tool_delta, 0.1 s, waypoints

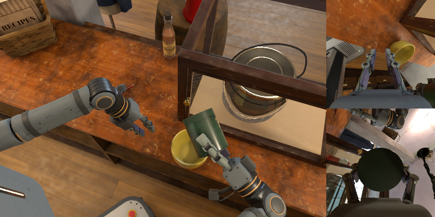R 77 632 235, -63 -22 74, -26 -84 -47, 82. L -97 769 313, 39 92 -6, 90 -37 22, 26. Camera 878, -5 89 45, 100 5 0

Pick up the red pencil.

R500500500499501501491 L544469488499516528500
